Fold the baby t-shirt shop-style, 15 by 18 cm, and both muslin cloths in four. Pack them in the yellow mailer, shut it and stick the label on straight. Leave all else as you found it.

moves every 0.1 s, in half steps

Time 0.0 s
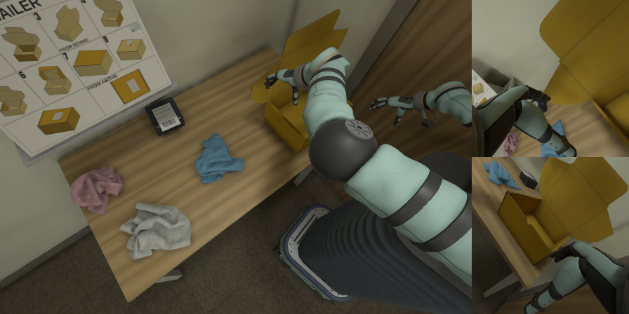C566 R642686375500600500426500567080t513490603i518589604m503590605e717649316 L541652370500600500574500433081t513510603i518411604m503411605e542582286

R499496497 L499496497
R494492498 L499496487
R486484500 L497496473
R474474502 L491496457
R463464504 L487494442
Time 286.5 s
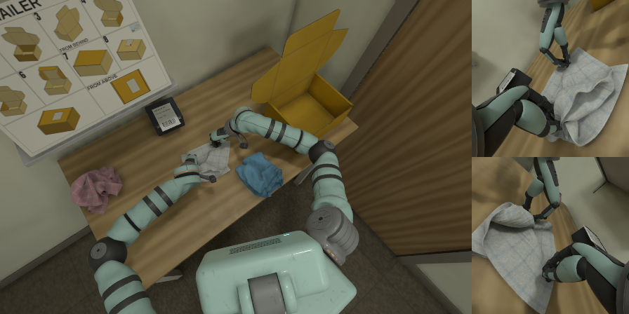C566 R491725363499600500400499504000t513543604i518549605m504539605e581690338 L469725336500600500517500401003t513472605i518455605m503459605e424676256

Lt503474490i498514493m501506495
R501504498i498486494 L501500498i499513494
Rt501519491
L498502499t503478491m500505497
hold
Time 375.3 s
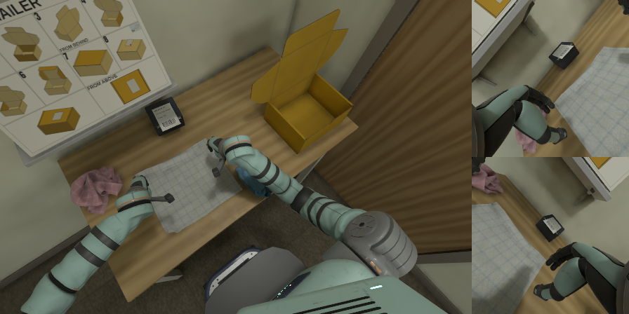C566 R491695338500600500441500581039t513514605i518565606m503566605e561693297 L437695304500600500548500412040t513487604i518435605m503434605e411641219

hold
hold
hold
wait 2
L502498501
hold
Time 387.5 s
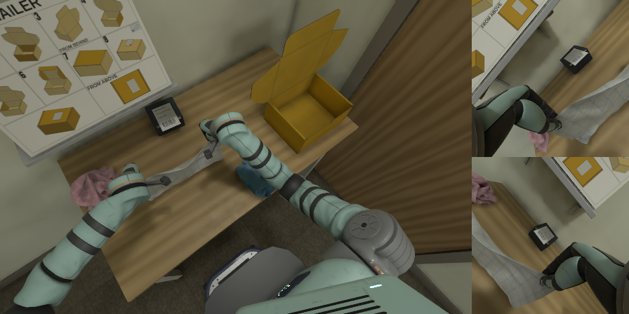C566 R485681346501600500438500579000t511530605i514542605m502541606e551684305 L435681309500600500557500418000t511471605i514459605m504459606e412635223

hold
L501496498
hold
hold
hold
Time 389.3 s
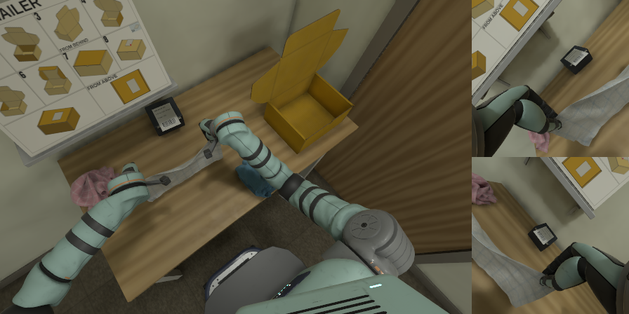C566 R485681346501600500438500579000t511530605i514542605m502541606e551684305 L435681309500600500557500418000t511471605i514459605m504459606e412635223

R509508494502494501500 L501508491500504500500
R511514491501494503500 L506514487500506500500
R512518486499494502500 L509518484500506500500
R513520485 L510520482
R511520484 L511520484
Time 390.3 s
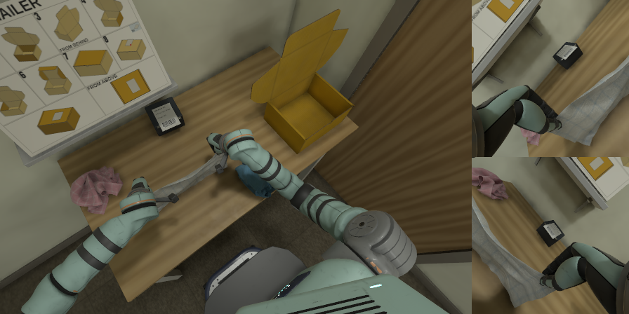C566 R491692339499600501434498576000t511530605i514542605m502541606e562692299 L440692301499600501554502416000t511471605i514459605m504459606e411642218

R514518480503500502500 L514518480503500502500
R513518482505500503500 L513518482503500502500
R514518483504500505500 L513518482505500503500
R514518480502500504500 L514518480505500503500
R514518480503500502500 L514518480505500503500
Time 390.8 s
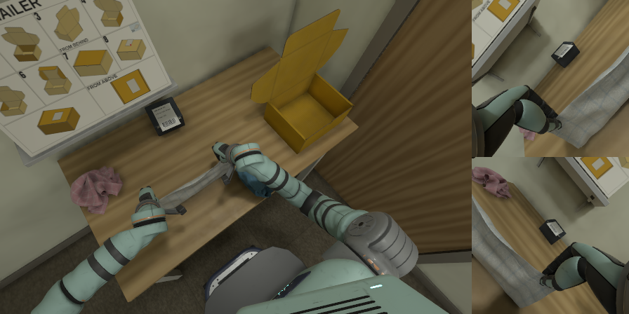C566 R494697334495600505435493575000t511530605i514542605m502541606e570696294 L443697297496600505554507416000t511471605i514459605m504459606e411647215

R513518482505500503500 L514518480
R513518482505500503500 L514518480503500502500
R514518480503500502500 L515516481505500503500e502514494
R514518480502500504500 L515518481505500503500e502514494
R515518481504500505500 L514518480505500503500
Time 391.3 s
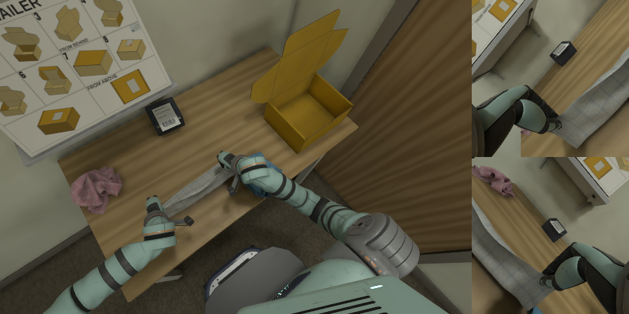C566 R498703330492599508435489575000t511530605i514542605m502541606e578698289 L447703292493599509553512416000t511471605i514459605m504459606e412651213

R515516481505500503500 L513516482
R514518480505500503500 L514518480505500503500
R513518482505500503500 L514518480507500505500
R513518482507500505500 L514518480508500503500
R513518482507500505500 L513518482508500503500
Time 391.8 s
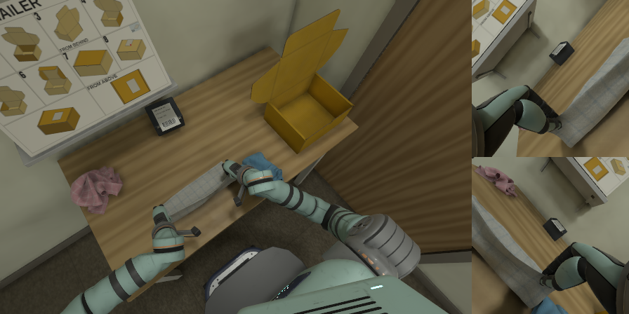C566 R501708326489599513436483574000t511530605i514542605m502541606e587700284 L450708288490599514553517417000t511471605i514459605m504459606e413658210

R514518480504500505500 L513518482505500503500
R515518481504500505500 L512518479505500503500
R514518480507500505500e534496487 L514518480507500505500
R514518480507500505500e532496486 L514520480507500505500
R514518480507500505500 L514518480507500505500
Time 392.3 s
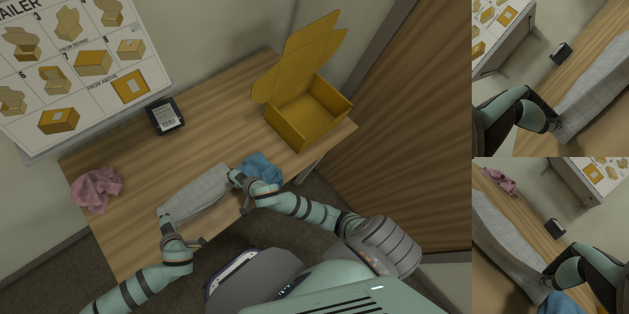C566 R505714320484597519437475573000t511530605i514542605m502541606e596699279 L454714283486597520552525418000t511471605i514459605m504459606e416664206

R514518480505500506500 L514518480507500505500
R514516480504500505500 L514516480508500503500
R514516480505500503500 L514516480506500502500e506514492
R514516480507500505500 L515516479505500503500
R514516480507500505500 L514516480507500505500
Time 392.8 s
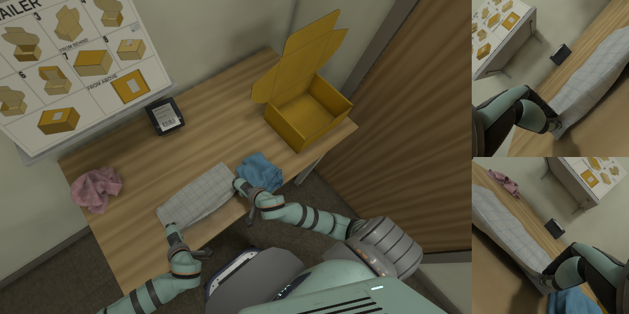C566 R508720316479595524438468572000t511530605i514542605m502541606e604699272 L457720278483595526551531420000t511471605i514459605m504459606e418670203

R511512484 L511512484505500503500
R509508487503500502500 L508506489503500502500
L505504493
L502500497
hold
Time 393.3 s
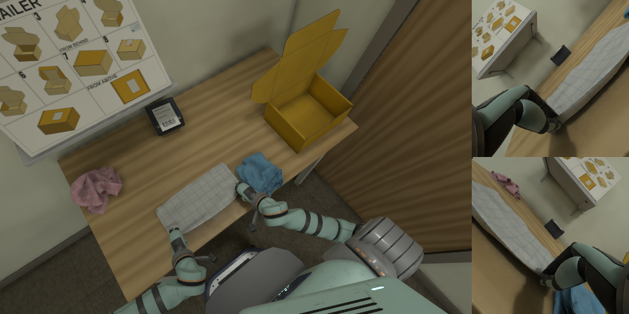C566 R510722313478594526439466571000t511530605i514542605m502541606e607698269 L459722275481594529551534421000t511471606i514460605m504459606e420673201

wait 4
R500498500 L498498499
hold
hold
R501498498
hold
Rt503517494 Li502510496
R502496497t503510496i503495498m501501498 L502498497t502488496i503503499m500500498
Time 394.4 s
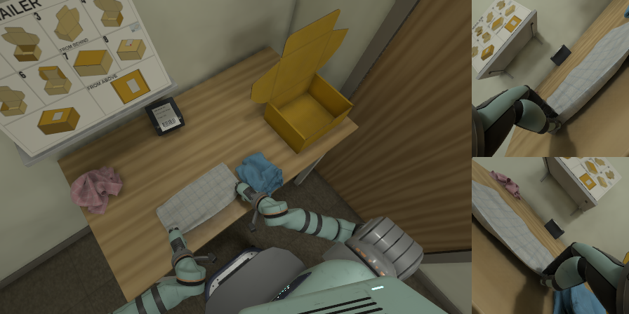C566 R510722313478594526439466571000t511530605i514542605m502541606e606698269 L459722275481594529551534421000t512471606i516460605m504459606e419672201

R503496495498500499500t502497499i503507501m501512500 L503496495t502502498i502491501m499488499
R505494493t502488499i502518501m500515499 L506494495498500499500t501511499i501480501m500483500
R506492492498500499500t501486500i501520500m501518500 L507494493497500498500t501513499i500479500m500485499
R507492490497500498500m500512500 L507494490m500487499
R507494490t500494500i501507499 L506492492498500499500t500505500i500493499m500494499
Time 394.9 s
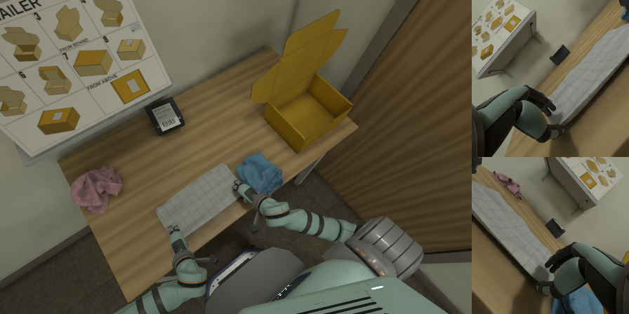C566 R512721312479595524438468572030t513518605i517561605m503560605e607698268 L460721274482595527551532420030t513482604i518439605m504440605e420673200

R503494492498500499500t500498500i500501500 L505494493
R502494494 L505496493498500499500
hold
L501496498
hold
hold
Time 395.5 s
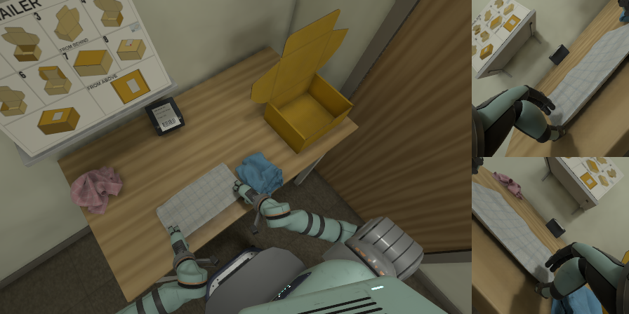C566 R512721311480595524438469572032t513517605i517561606m503562605e607698268 L461721273483595526551531420032t513483604i518438605m503439605e420673200

R501484498497498498500t500498500i500503500m500502500 L501486498497504498500t500503500i500497500m500496500e490484508
R502472497492494494500t500493500i500508500m500508500 L501472498491508496500t500509500i500492500m500491500e483470510
R499460497488490489500t500490500i500511500m500510500 L500460500487512494500t500510500i500490500m500490500e476460510
R497452498486486488500 L499452502484514491500e470448511
R493450500490478490500 L495450507485520494500e469438513
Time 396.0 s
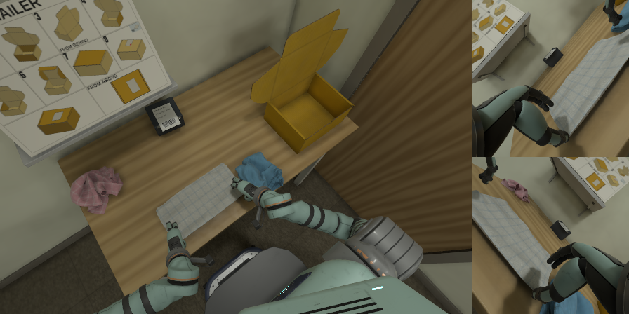C566 R511712310485598513429480568051t513508605i517571606m503571605e604698274 L461712273491598517544520412051t513492604i518429605m503429605e415665202

R489452505492474490500 L492450511488526496500e468428512
R487454508492472490500 L489454519488528496500
R483456510494472491500 L486458527488528496500
R482460512494472491500 L483460532490528498500
R482464512494472491500 L482464533491528496500
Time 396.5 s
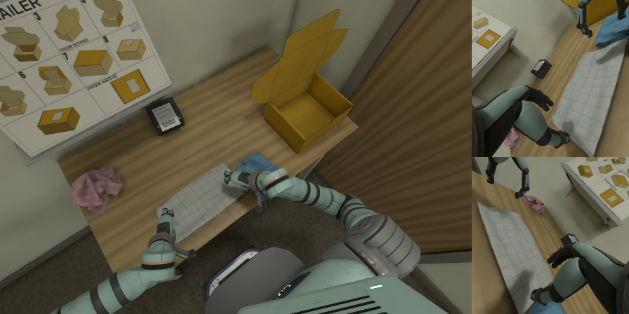C566 R507701313492600505412491547053t513507605i517572606m503572605e596694291 L457701280497600508519508402052t513493604i518428605m503428605e408645205

R482468509493472493500 L484468533491528496500
R483474507495472494500 L487472532491528499500
R482478505498472496500 L490476532496528499500
R482478502498472496500 L492478536497528501500
R482482502498470496500 L494482540494530501500
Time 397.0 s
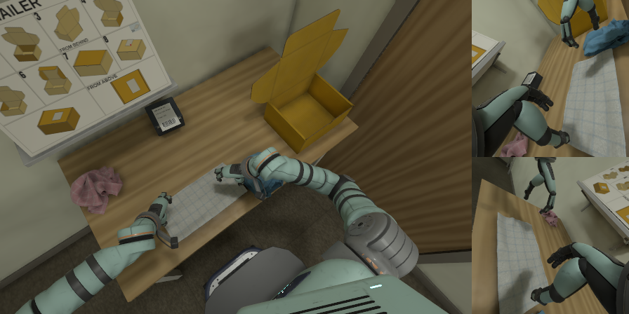C566 R502695314498600500403498522053t513507605i517572606m503572605e590687305 L453695289500600502492502400052t513493604i518428605m503428605e406633208

R480484501499470497500 L497484539496528499500e509468533
R483488500499478497500 L499488533497522501500
R488492499499484497500 L500492524499516502500
L502496511500510500500
R499496497
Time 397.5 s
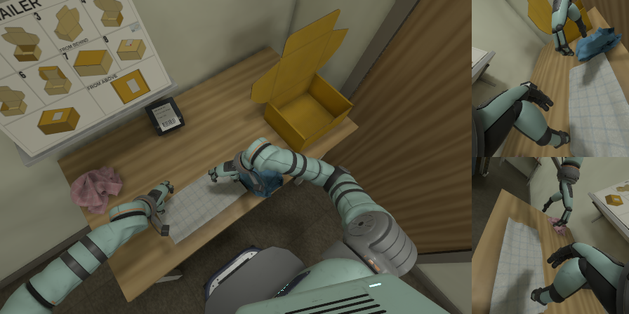C566 R498693315500600500400500506053t513507605i517572606m503572605e586683310 L453693297500600499476499403052t513493604i518428605m503428605e408628215

hold
hold
R496502492500494500500t500497500i500502500m500503500 L505500506500504500500t500502500i500498500m500498500
R491506484500488500500t500495500i500504500m500505500 L510504514500510500500t500505500i500496500m500495500
R487510476500482500500t500496500 L514510522502518501500
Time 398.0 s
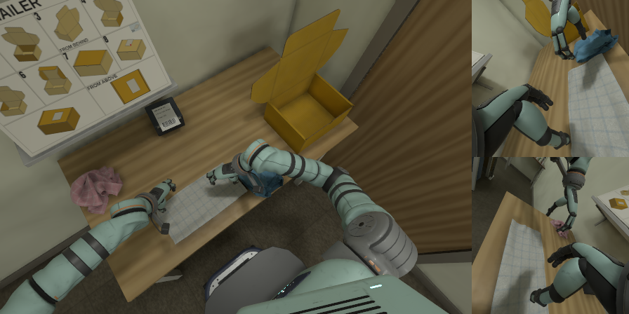C566 R497694312500600500400500500058t513504605i517575606m503575605e585684310 L454694299500600499471499404057t513495605i518425605m503426605e409629216

R484514470500476500500 L521514526502524501500
R484516467500474500500 L522516528500524500500
R484518470502474501500 L521518526500524500500
R485520473502476501500 L520520524501524498500
R485520473500476500500e480512486 L520520521501524498500
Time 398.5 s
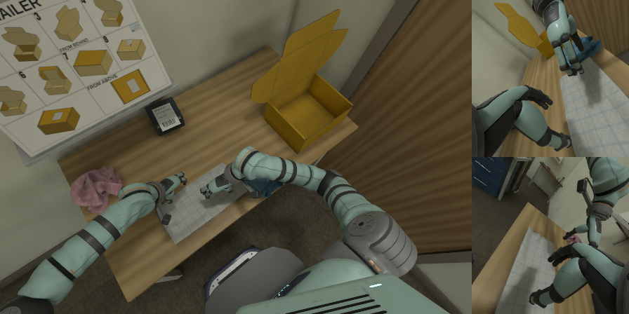C566 R493700305500600500403500476061t513503605i518576606m503577605e581686308 L459700307500600500449500414061t513498604i518424605m503424605e413633225

R484520474500474500500 L518520520502526501500
R484522477500474500500 L518522520502526501500
R486524478499478502500 L519524518500522500500
R483524479499482502500 L520524516502518501500
R485528480500484500500 L520528516503516499500
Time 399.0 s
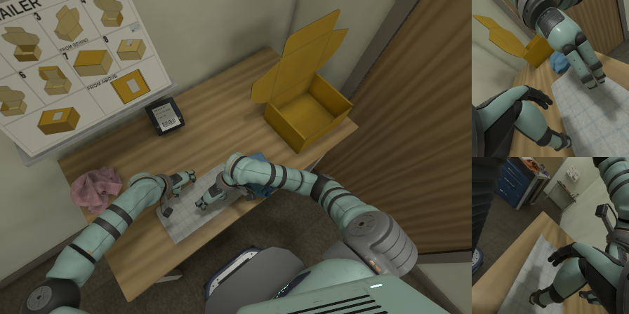C566 R488708299500600500410500456061t513503605i518576606m503577605e576688305 L464707313500600500432500427061t513498604i518424605m503424605e419641232

R485528480500484500500 L520528516501516498500
R487530481499484502500 L518530513500516500500
R487532484501484503500e484514481 L515532510502516501500
R492532490502486501500e485514483 L511534508503514499500
R496532492500488500500 L507532505503512499500
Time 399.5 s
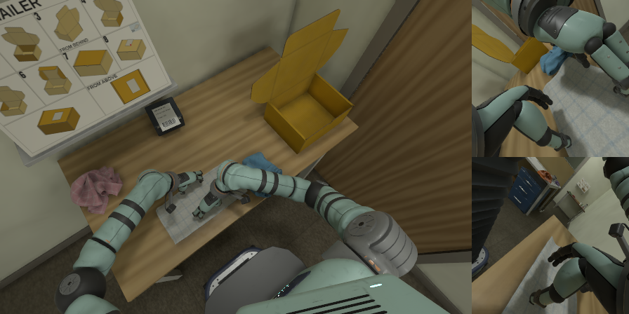C566 R485717295499600500418499443061t513503605i518576606m503577605e573692301 L468717316501600501422501437061t513498604i518424605m503424605e426651237

R499534494500492500500 L503534499
R499534497 L501534498500502500500
R501528498 L501526498
R501518498 L501518498
R501508498
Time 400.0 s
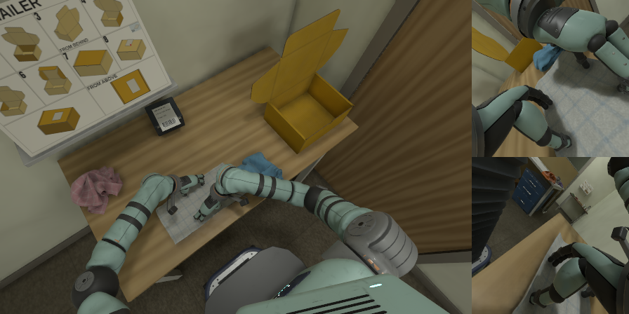C566 R485725294499600499419499441061t513503605i518576606m503577605e573694298 L468725317502600501421502439061t513498604i518424605m503424605e430657238

L499500497
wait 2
R501498498
R501500498 L501498498
L501500498
R500500500
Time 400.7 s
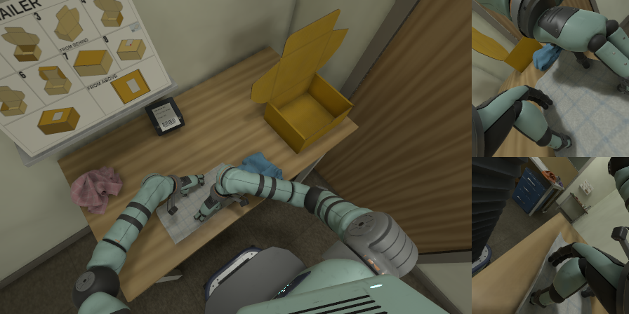C566 R485725294499600499419499442061t513503605i518576606m503577605e573694298 L468725317501600501421501439061t513498604i518424605m503424605e430657238

R500502500 L499500497
hold
Rt500499500 L501502498m500500501
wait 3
Rt500505500i500496500m500495501 Lt500494500i500507500m500505500
Rm500495500
Rm500495500
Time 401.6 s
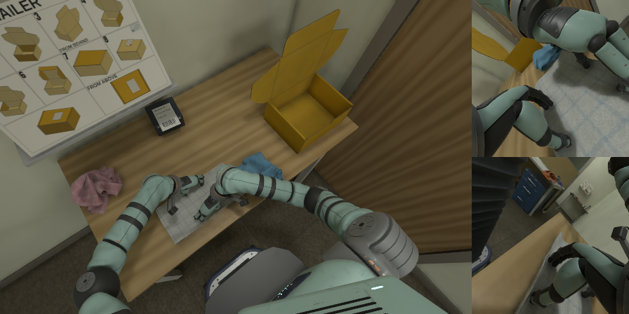C566 R485725294499600500419499442058t513504605i517574606m503574605e573694298 L468725317501600501421502439056t513496604i518429605m503426605e430658238

Rt500505500i500496500m500495500 Lt500494500i500506500m500505500
Rt500505500i500496500m500495500 Lt500494500i500505500m500505500
R501504498i500496500m500495500 Li500505500m500505500
R501502498t500505500i500496500m500495500 L499500497t500494500i500505500m500505500
Rt500505500i500496500m500495500 Lt500494500i500505500m500505500
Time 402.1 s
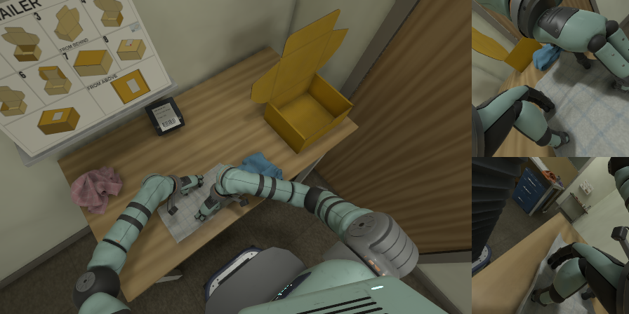C566 R485725294499600500419499442051t512506604i517570606m503569605e573694298 L468725317501600501421501439047t513493604i518435605m503431605e430657238

Rt500505500i500496500m500495500 L501502498t500494500m500505500
Rt500505500i500495500m500495500 Li500504500m500505500
Rt500505500i500495500m500495500 Lt500495500i500504500m500505500
Rt500505500i500495500m500495500 L501500498t500495500i500504500m500505500
Rt500505500i500494500m500495500 Lt500495500i500504500m500504500
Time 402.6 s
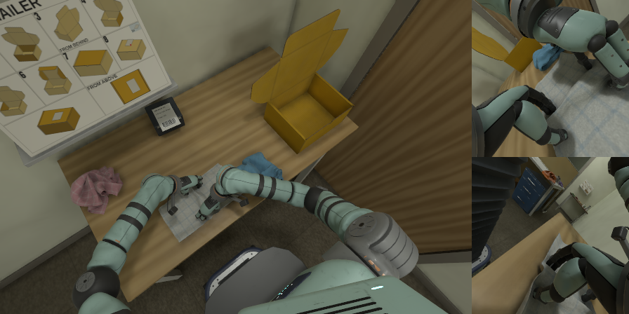C566 R485725294499600500419499442041t512510604i517564606m503563605e573694298 L468725316501600501421501439036t513489604i518441605m503438605e430657238

Rt500505500i500494500m500495500 Lt500495500i500504500m500505500
Rt500505500i500494500m500495500 L501502498t500495500i500504500m500504500
Rt500505500i500494500m500495500 Lt500495500i500504500m500504500
Rt501505500i500493500m500495500 Lt500495500i500504500m500504500
Rt501505500i500493500m500495500 Lt500495500i500504500m500504500
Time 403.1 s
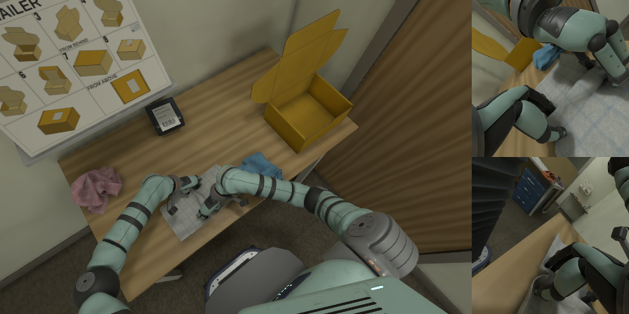C566 R485725294499600500419499442030t512514604i517557606m503557605e573694298 L468725316501600501421501439027t513485604i518447605m503444605e430657238

Rt501505500i500493499m500495500 L501500498t500494500i500504500m500504500
Rt500505500i500492499m500495500 Lt500494500i500504500m500504500
Rt500506500i500493500m500494500 L501502498t500494500i500504500m500504500
Rt500506500m500494500 Lt500494500i500505500m500505500
Rt500507500i500494500m500494500 Lt500493500i500505500m500505500
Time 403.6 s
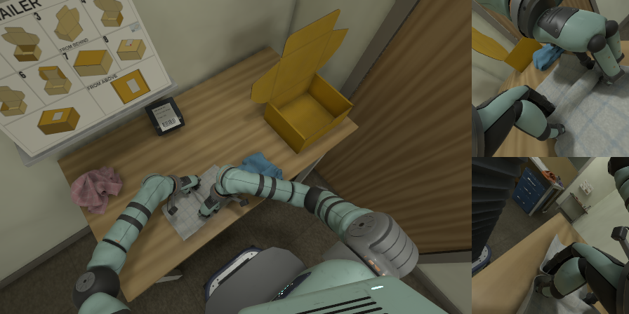C566 R485725294499600500419499442017t512519605i517548606m503549606e573694298 L468725316501600501421501439016t513479605i518453605m504450605e430657238

Rt500507500i501492499m500494500 Lt500493500i500505500m500505500
R503502499t501508499i501492498m501494499 Lt500493499i500506499m500505500
Rt501509499i500492497m501493499 L501500498t500492499i500506499m500505500
Rt501503499m500494499 Lt499492499i500505498m500505500
Rt501507499i499497499m500498499 L501502498i500504499m500505500
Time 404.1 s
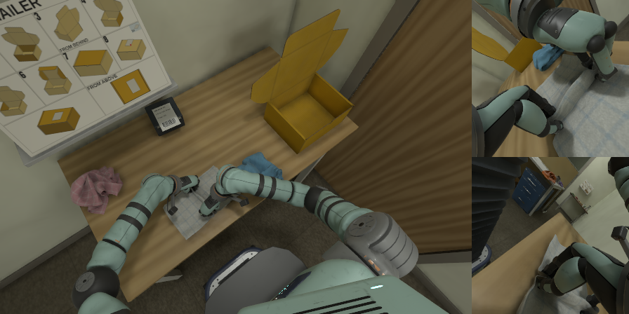C566 R485725295499600500419499442003t512524605i518539604m504540605e573694298 L468725316501600501421501439003t513473605i518458605m504457605e430657238

Rt502513497i499494498m500498499 Lt499498500m500505500
Rt502518495i499491496m501497498 Lt500494498m500502499
Lt501487496i499507497m500504497
Rm500497498 Lt501481494i498510496m500505497
L499500497
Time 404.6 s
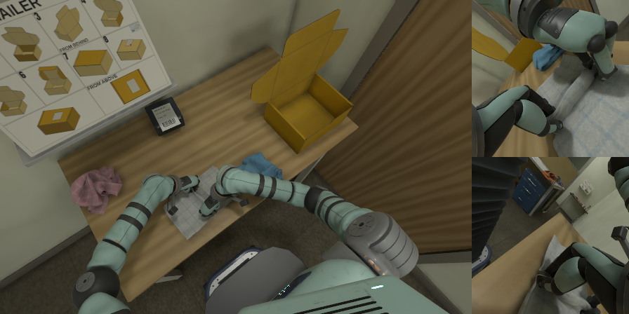C566 R485725294499600500419499442001t511526604i515539604m504539604e573694298 L468725316501600501421501439001t513473605i518459605m503459605e430657238

R500502500
L500502500
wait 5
L498504499
hold
R501504498 L500502500
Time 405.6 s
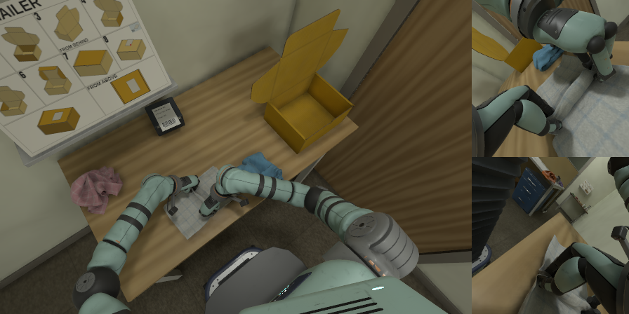C566 R485725294499600500419499442001t511526604i515539604m503539604e573694298 L469725316501600501421501439000t512472605i516460605m502459605e430658238

hold
R500502500
hold
hold
hold
hold
hold
hold
R501502498
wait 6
R501496498 L499496497
R501488498 L499488497
R500476500 L500476500499500502500i501510496
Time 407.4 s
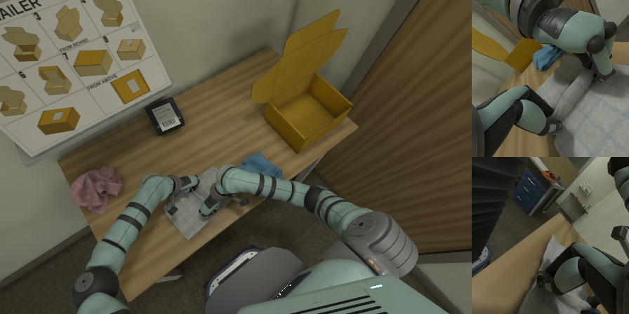C566 R485725295499600500419499442000t511526604i515539604m503539604e573694298 L468725316501600501421501439000t512472605i516459605m502459606e430657237

R501466498 L501466498
R501462496 L501464496
R501464496501500498500 L501464496t501482494m502506497
R499466497 L501466496
R498464499 L502466497499500502500
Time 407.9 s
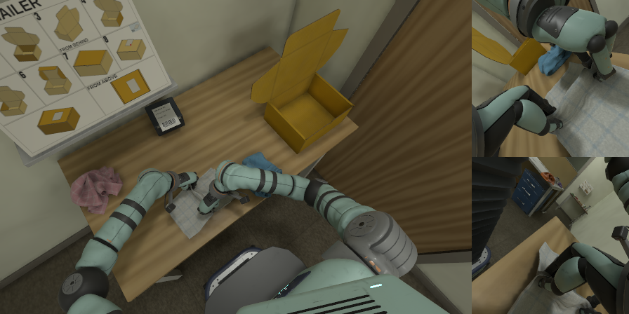C566 R485716294500600500419500442001t511526604i515539604m503539604e572690303 L468716316500600500421500439000t514472605i520460605m504458606e427651237

R499464497 L499464497499498502500
R499464497e490490510 L499464497
R501466496 L501464496
R499466494 L499466494
R498466496 L499466494500498500500
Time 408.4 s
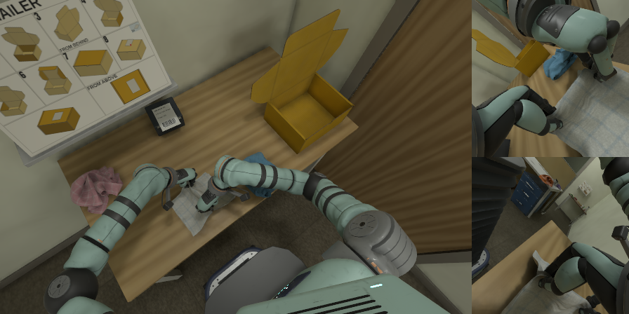C566 R484706294500600500419500442001t511526604i515539604m503539604e570687307 L468707316500600500422500438000t514472605i520460605m504458606e424645237

R499466497 L502464494
R499464494 L500464493
R500464493 L500464493501498498500
R499464494 L499464494e491476499
R499466494 L497466493
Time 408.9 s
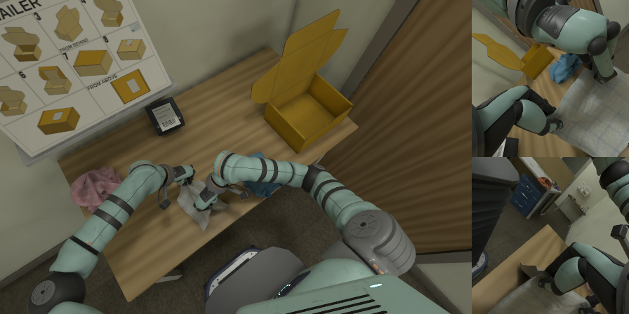C566 R484698293500600500419500442001t511526604i515539604m503539604e568682312 L468698315500600500423500437000t514472605i520460605m504458606e421639235

R499466494 L498466492
R498464492e488486511 L500464493500498500500
R498464492 L500464493
R498464492 L498464492
R498466492 L500464490498498499500
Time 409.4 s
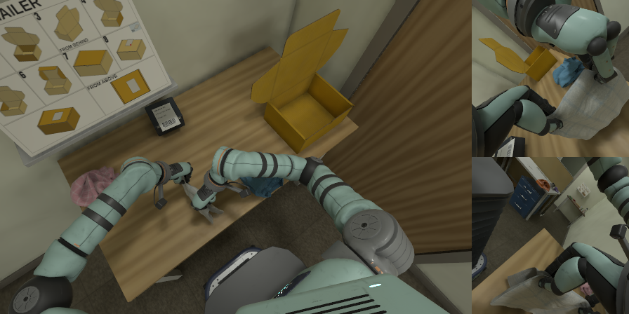C566 R483688291500600500419500442001t511526604i515539604m503539604e565677316 L467688313500600501423500436000t514472605i520460605m504458606e419633234

R497466493 L498466492
R499472494 L498472492
R499480494 L499478494
hold
L502494497
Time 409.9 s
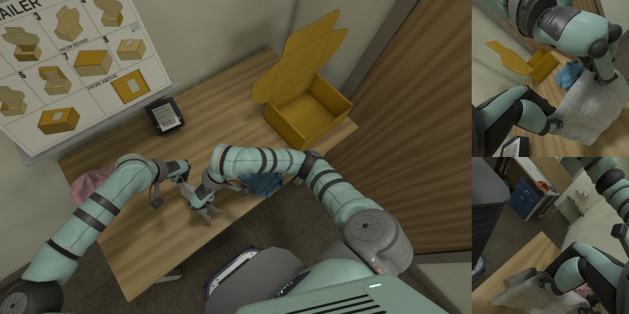C566 R483682290500600500419500442001t511526604i515539604m503539604e562673319 L467682312500600500424500435000t514472605i520460605m504458606e417629233

R501496498
hold
hold
hold
hold
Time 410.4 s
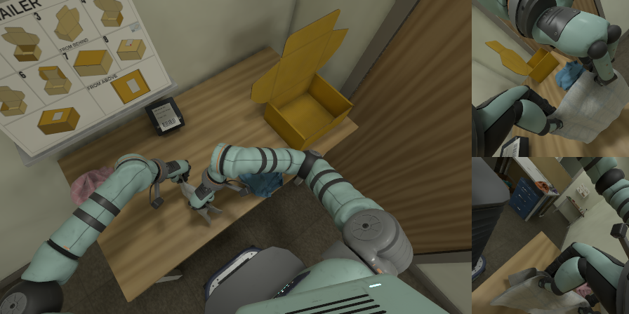C566 R483682290500600500419500442001t511526604i515539604m503539604e562673319 L467682312500600500424500435000t514472605i520460605m504458606e417629233

L501498498
hold
hold
hold
L501496498502500501500
hold
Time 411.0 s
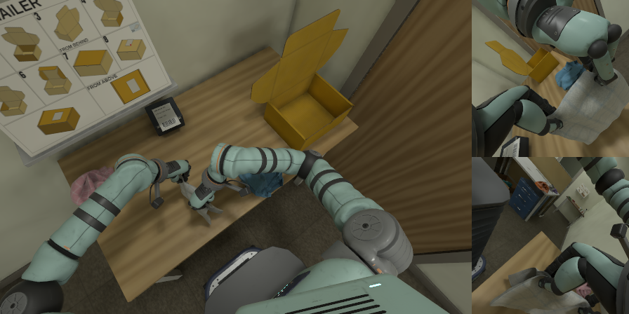C566 R483682290500600500419500442001t511526604i515539604m503539604e562673319 L467682312500600500424500435000t514472605i520460605m504458606e417629233

hold
hold
hold
R501498496497500505500 L499498494498498503500
R499498494493502510500 L497498493494498508500
R497500493490502515500e512536472 L497500493490498510500
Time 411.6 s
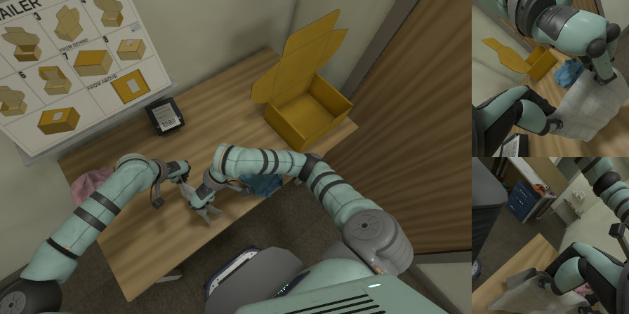C566 R482682290495600496418494442001t511526604i515539604m503539604e564675318 L466683311496600497425495434000t514472605i520460605m504458606e418628233

R498504492487500518500 L499504494488498514500
R502506494488500521500 L501506496489496516500
R502508497488500521500 L502508497489496516500
R504512498486500520500 L504510498487498515500
R506514499485500521500 L504512501488498514500
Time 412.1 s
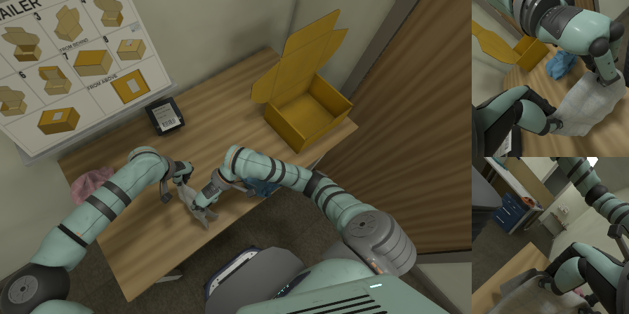C566 R482685289476596483422471445000t511526604i515539604m503539604e570686308 L466686310483597485428477434000t514472605i520460605m504458606e422623239

R508516503487500522500 L508516503488498514500
R511520505488500521500e525538447 L511520505488500514500
R516524509486500520500 L514522507491500513500
R518526510487500518500 L518522510492500511500
R518522510492500511500 L518520510494500508500
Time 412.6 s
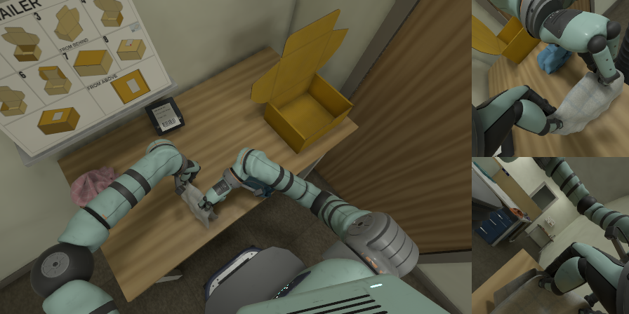C566 R485692291460587471429450450000t511526604i515539604m503539604e578696294 L469692313472593475432463437000t514472605i520460605m504458606e430623247

R516518509498500503500 L516518509
R516516509 L516518509
R518518510 L518516510
R518516510501500498500 L518516510501500498500
R518516510 L519516508502500497500
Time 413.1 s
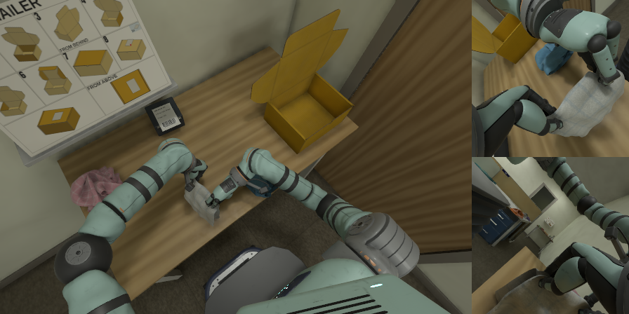C566 R490697294459587471429450450000t511526604i515539604m503539604e583697292 L473698316472593475432462437000t514472605i520460605m504458606e436628251

R518516510502500497500 L518516510504500498500
R516516509 L518516510504500498500
R516516509502500497500 L516516509505500496500
R518516510502500497500e507502493 L516514509503500495500
R518516510502500497500 L516516509503500495500
